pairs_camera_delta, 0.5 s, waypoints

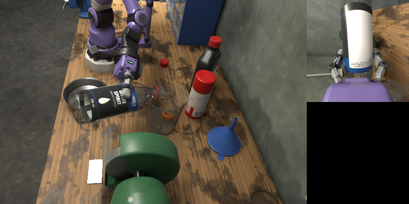R -84 -2 574, -10 89 -44, -48 35 80, 69. Camera 621, 10 -68 -73

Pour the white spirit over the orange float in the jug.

position x=+3 y=-6 z=-4 rotation rx=-2.4 ry=-2.9 rz=+2.3 grip=-7
